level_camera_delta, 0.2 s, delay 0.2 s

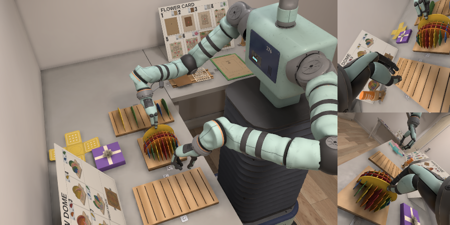R -84 857 892, 11 98 -18, 21 -20 -96, 0, tips 13 34 105, 14 44 106, 6 37 55. L 24 802 645, 0 100 0, 99 0 -16, 13, tips 13 -26 104, 18 -52 105, 3 -52 105. Base. Camera 972, -2 66 75, 100 4 0

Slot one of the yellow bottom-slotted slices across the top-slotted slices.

R500518499491500500500t501507498i501493497m500500500 L500500500500500500501t500500501i500500499m500501500 B500500500
